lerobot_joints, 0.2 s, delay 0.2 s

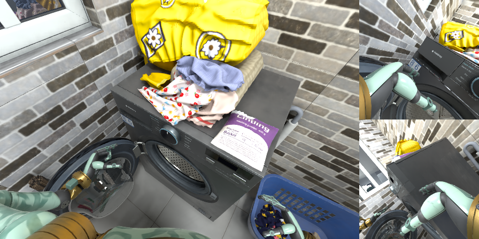R joints 49 52 42 59 56 -95 -85, 287 -200 691, -15 99 4, 98 15 13, 81, tips 13 -10 103, 18 89 104, 3 90 105. L joints 133 96 -23 97 -105 60 79, 320 326 722, 63 -76 -16, -77 -64 1, 52, tips 13 6 104, 13 -81 106, 5 -37 62. Torso joints 541. Camera 125 24 1275, 59 19 -78, 30 -95 0
{"right_j1.pos": 49.0, "right_j2.pos": 51.6, "right_j3.pos": 41.7, "right_j4.pos": 58.8, "right_j5.pos": 56.5, "right_j6.pos": -94.7, "right_j7.pos": -85.0, "right_grip.pos": 100, "right_thumb_x.pos": 12.6, "right_thumb_y.pos": -10.3, "right_thumb_z.pos": 103.3, "right_index_x.pos": 17.8, "right_index_y.pos": 89.0, "right_index_z.pos": 104.3, "right_middle_x.pos": 3.4, "right_middle_y.pos": 89.6, "right_middle_z.pos": 105.3, "left_j1.pos": 132.6, "left_j2.pos": 96.3, "left_j3.pos": -22.8, "left_j4.pos": 97.5, "left_j5.pos": -105.1, "left_j6.pos": 60.2, "left_j7.pos": 79.0, "left_grip.pos": 65, "left_thumb_x.pos": 12.8, "left_thumb_y.pos": 6.1, "left_thumb_z.pos": 104.5, "left_index_x.pos": 13.0, "left_index_y.pos": -81.0, "left_index_z.pos": 106.2, "left_middle_x.pos": 5.0, "left_middle_y.pos": -36.5, "left_middle_z.pos": 61.9, "t1.pos": 540.6}

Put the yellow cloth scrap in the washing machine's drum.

{"right_j1.pos": 49.0, "right_j2.pos": 51.7, "right_j3.pos": 41.7, "right_j4.pos": 59.0, "right_j5.pos": 56.4, "right_j6.pos": -94.7, "right_j7.pos": -85.2, "right_grip.pos": 100, "right_thumb_x.pos": 12.6, "right_thumb_y.pos": -10.3, "right_thumb_z.pos": 103.3, "right_index_x.pos": 17.8, "right_index_y.pos": 89.0, "right_index_z.pos": 104.3, "right_middle_x.pos": 3.4, "right_middle_y.pos": 89.6, "right_middle_z.pos": 105.3, "left_j1.pos": 135.2, "left_j2.pos": 64.6, "left_j3.pos": -31.6, "left_j4.pos": 105.7, "left_j5.pos": -90.9, "left_j6.pos": 67.0, "left_j7.pos": 76.3, "left_grip.pos": 66, "left_thumb_x.pos": 12.8, "left_thumb_y.pos": 6.5, "left_thumb_z.pos": 104.4, "left_index_x.pos": 13.0, "left_index_y.pos": -84.4, "left_index_z.pos": 104.6, "left_middle_x.pos": 5.0, "left_middle_y.pos": -36.5, "left_middle_z.pos": 61.5, "t1.pos": 540.5}
